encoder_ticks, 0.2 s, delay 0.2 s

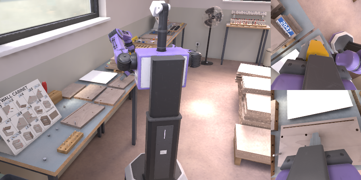R joints 89 -10 58 61 -79 -23 20, 557 219 836, 32 60 -73, 88 -47 0, 0. L joints 119 11 38 57 -5 -75 -31, 653 104 1003, 8 -26 -96, -96 -29 0, 46. Torso joints 740. Base. Camera -1470 414 1663, 90 -14 -42, -15 -99 1
3065,1932,2707,2743,1145,1791,2280,0,3397,2168,2482,2695,1989,1190,1691,46,740,0,0,2048

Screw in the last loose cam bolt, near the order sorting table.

3042,1924,2714,2716,1163,1775,2250,0,3383,2164,2482,2680,1990,1189,1686,36,739,0,0,2048
